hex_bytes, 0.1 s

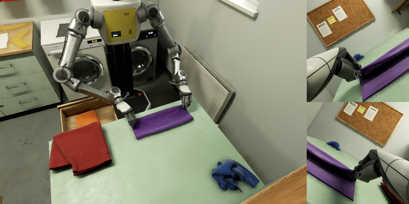R -85 897 611, 40 77 -49, 40 -63 -66, 0, tips 18 46 135, 26 54 136, 8 55 137, -11 52 131. L 261 898 759, 8 77 -63, -20 63 75, 0, tips 17 -44 134, 26 -54 136, 8 -54 137, -11 -51 131. Base. Camera 1748, 3 75 66, 100 -5 0

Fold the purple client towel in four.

7FB7D98097DD7F17F1FF38008008008008008008008008008008008008088377FE80B7EC813FFF800800800800800800800800800800800800800800800
